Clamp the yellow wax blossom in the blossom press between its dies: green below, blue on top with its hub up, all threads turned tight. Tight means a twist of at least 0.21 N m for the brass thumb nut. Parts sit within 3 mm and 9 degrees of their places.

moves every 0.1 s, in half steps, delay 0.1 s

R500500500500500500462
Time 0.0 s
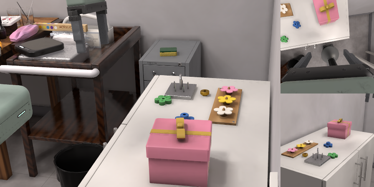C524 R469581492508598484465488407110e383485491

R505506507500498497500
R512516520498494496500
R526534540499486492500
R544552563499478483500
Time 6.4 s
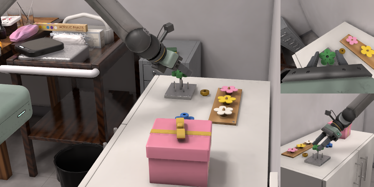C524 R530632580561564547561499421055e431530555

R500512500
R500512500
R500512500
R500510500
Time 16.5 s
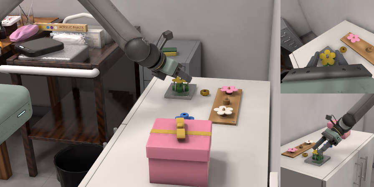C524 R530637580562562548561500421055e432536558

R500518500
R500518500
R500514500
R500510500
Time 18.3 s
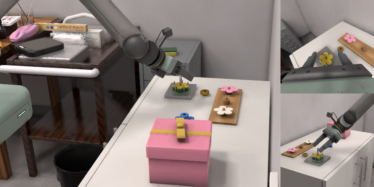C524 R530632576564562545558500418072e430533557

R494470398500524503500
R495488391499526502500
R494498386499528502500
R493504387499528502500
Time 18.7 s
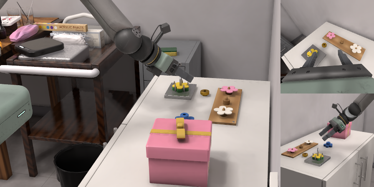C524 R529626553571563532541500409072e428524551

R493510390499526502500
R494528398499524502500
R495544410499522502500
R496548442500514500500
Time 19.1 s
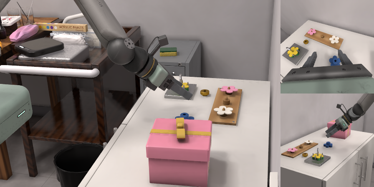C524 R527631529575564518523500403072e431524550

R498542475500508500500
R498524493
hold
R500500500
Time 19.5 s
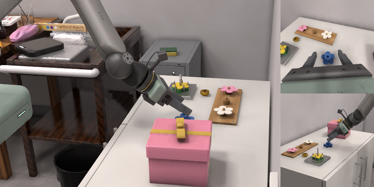C524 R527638524576564514518500402072e435532552

hold
R502502501500502500493
R504510501
R509522502
R510534501
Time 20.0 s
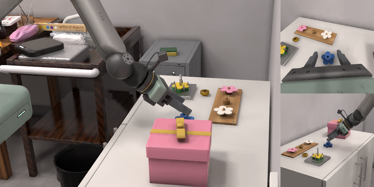C524 R527639524576564513517500401065e436533552

R507540501500498500500
R504532501
R502520501
R499510502
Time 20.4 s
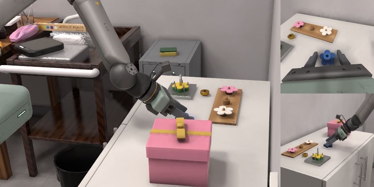C524 R529646524576564514517500402065e439540554

hold
hold
R500500500500500500477
hold
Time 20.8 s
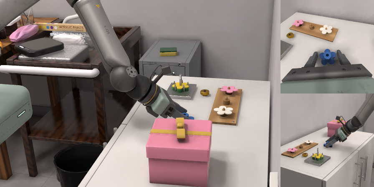C524 R529648524576564514518500402065e440541555

hold
hold
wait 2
R500484500
R500464503500496500500
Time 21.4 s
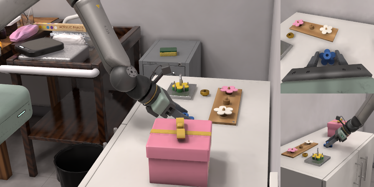C524 R529647524576564514518500402055e440541555

R500440513500490500500
R501424527500486500500
R502426551500482500500
R502440572500480500500
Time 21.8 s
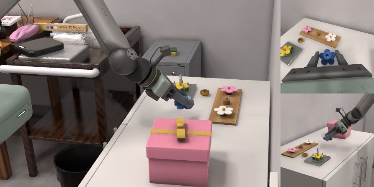C524 R529633529574564520526500403055e435530550

R503460589500478500500
R503476596500476500500
R502492601500476500500
R502498603500476500500
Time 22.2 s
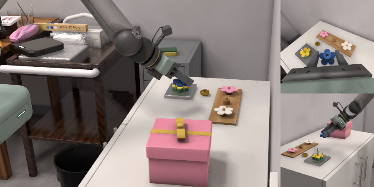C524 R529625549570564532542500409055e430522548

R502500603500476500500
R503502599502478501500
R502506591502482501500
R502510575500488500500
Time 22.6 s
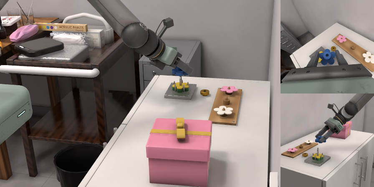C524 R530626572563564544557500418055e429524550

R500514547501492498500
R500516518
R500512503
hold
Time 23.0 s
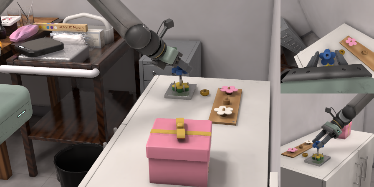C524 R530629580561564547561500421055e430528553

hold
hold
R501502498
R501504498
R500506500
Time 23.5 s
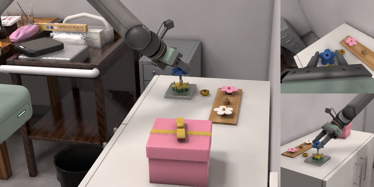C524 R530629580561564547561500421055e430528554

R500510500
R500512500
R500512500
R500510500
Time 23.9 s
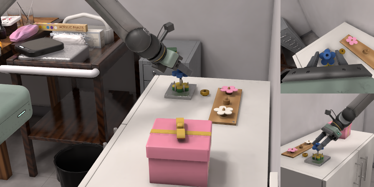C524 R530632580561564547561500421055e431530554

R500510500
R500510500
R500510500
R500512500
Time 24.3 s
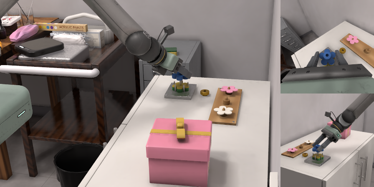C524 R530634580561564547561500421055e431532555

R500512500
R500510500
R498510499
R498512499
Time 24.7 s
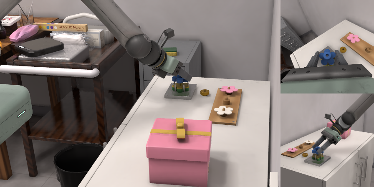C524 R530636580561564547561500421055e432534556

R500512500
R502510501
R500510500
R500512500
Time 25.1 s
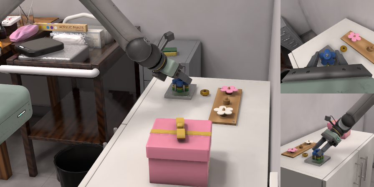C524 R530639580561564547561500421055e433536557

R500510500
R500506500
hold
hold
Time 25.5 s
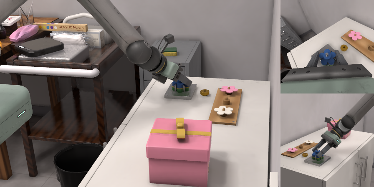C524 R530641580561564547561500421055e433537558

hold
R498500499500500500515
hold
R500500500
hold
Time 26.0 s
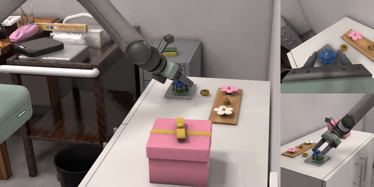C524 R530641580561564547561500421069e433537558

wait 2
R500480500499500502500
R501464498499502504500
R505468497498506512500
R509482495497510519500e520462451
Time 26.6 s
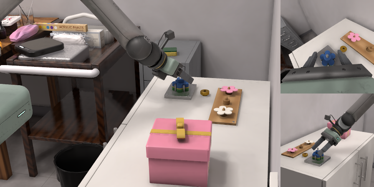C524 R530637580560565547560501420070e432533556

R512484495497512519500e526466444
R514484493497512519500e529470441
R512484495496512520500e528476448
R515482494497510519500e516488472
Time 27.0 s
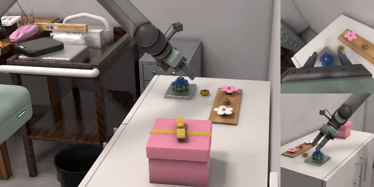C524 R532633579555573541554506416070e438526544

R516484493497512519500e499508510
R523496488494518526500e487538552
R527504486491524532500e488568573
R528506485491526532500e498580564
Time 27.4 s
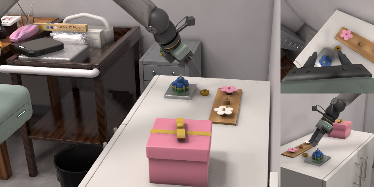C524 R537630577545583533542513410070e438528546

R528506485490528531500e515586544
R530518486486530532500e537592518
R528532485483534536500e558602494
R527538483483536536500
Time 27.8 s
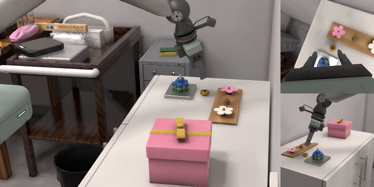C524 R544632574528594517519512403070e442547556

R516542490484532528500
R505542494488524521500
R498526499494514510500
hold
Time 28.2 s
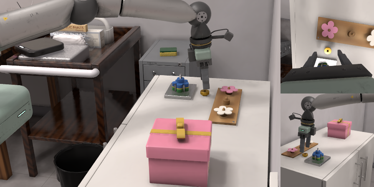C524 R547641571508600500494501400070e456569547

hold
hold
hold
hold
R500516500500500500471
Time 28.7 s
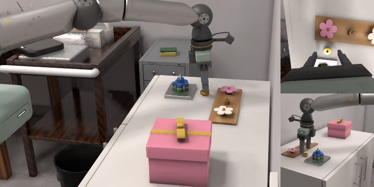C524 R547642571507600499492500400070e457571546

R501532498
R501534498
R500526500
R499514502
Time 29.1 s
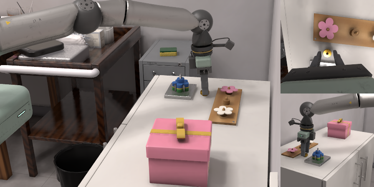C524 R547648570507600499492500400041e457574546

hold
R500500500
hold
R501500498500500500476
hold
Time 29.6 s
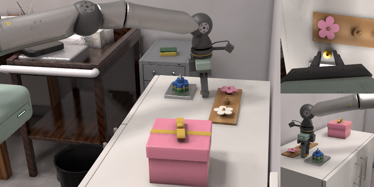C524 R547649571507600499492500400041e458575546

R500500500
hold
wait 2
R499484502500490500500
R499466502499478502500
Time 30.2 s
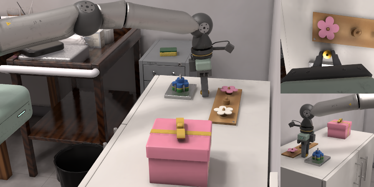C524 R547649571507600499492500400029e458575546

R497448500499454502500
R496440502500430503500
R489438507500420503500
R485444506500416503500
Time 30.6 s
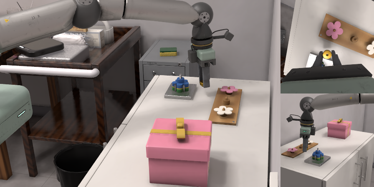C524 R547639571506600501526500403029e457568546

R475452511499414502500
R466462513500414500500
R456476518502414501500
R449490520502416501500
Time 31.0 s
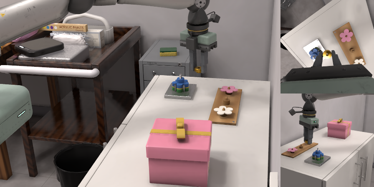C524 R543629573504600504574500433029e453558548

R444502520501422498500
R445508522503432497500
R466514513501456498500
R488518505500480500500
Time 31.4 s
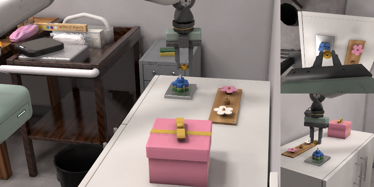C524 R529628578501600507600499494029e444547554

R499514502
hold
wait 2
R500502500
R498504499
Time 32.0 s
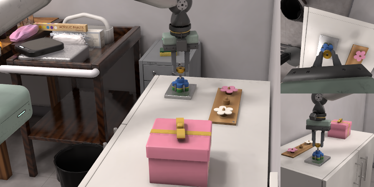C524 R528631579500600507600499503029e443547554

R498506499
R500508500
R500512500
R500512500
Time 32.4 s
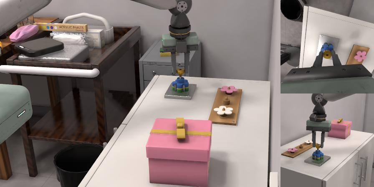C524 R528633578500600507600499503029e443548555

R500510500
R500510500
R500508500
R500508500
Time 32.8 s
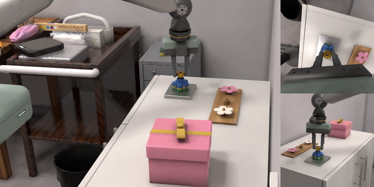C524 R528635578500600507600499503029e444549555

hold
hold
R500510500497548503500
R500510500496598507500
R500510500496614507500
